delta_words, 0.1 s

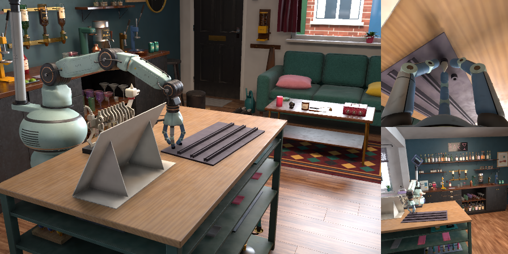R -81 645 1693, 0 100 0, 8 0 100, 26, tips 0 -21 146, 18 11 147, -18 11 147. Base. Camera 683, 0 32 95, 100 0 0

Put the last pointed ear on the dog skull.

R down 3 close 1t500499500i500500500m500500500 B500500500
